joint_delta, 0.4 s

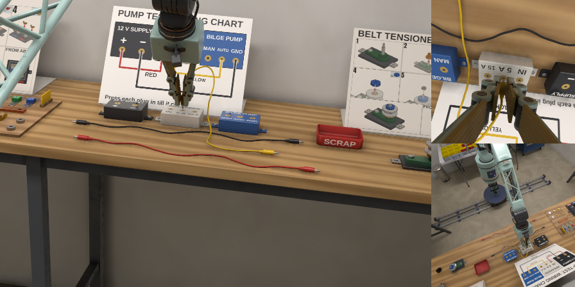R joints 3 60 67 4 22 -6, 1184 -51 83, 50 0 -87, 0 100 0, 11. Torso joints 170. Camera -377 -323 586, 92 10 -37, 14 -99 7

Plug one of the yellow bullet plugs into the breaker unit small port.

R500503503502490498490
